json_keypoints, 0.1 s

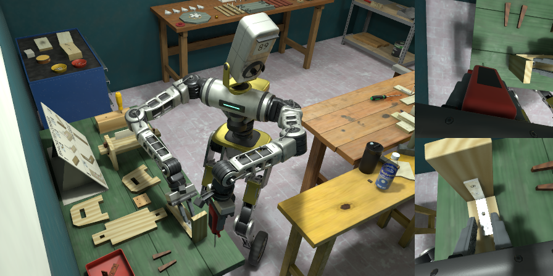R 506 16 882, 28 52 -81, 88 -47 1, 24. L 595 172 1055, 7 -6 -100, -63 -77 0, 42. Base. Camera 1267 475 1988, -70 -35 -63, -46 89 1
{"right": {"points": [471.7, -46.1, 979.4, 486.4, 26.2, 882.3, 524.9, 5.6, 882.6]}, "left": {"points": [586.0, 179.4, 1174.0, 575.0, 148.1, 1054.6, 614.2, 195.9, 1054.5]}, "base": [0.0, 0.0, 0.000]}

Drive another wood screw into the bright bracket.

{"right": {"points": [472.6, -44.6, 976.8, 488.4, 25.4, 878.6, 523.4, 6.7, 878.9]}, "left": {"points": [585.4, 179.5, 1175.1, 577.7, 152.1, 1055.7, 610.5, 192.1, 1055.6]}, "base": [0.2, 0.1, 0.000]}
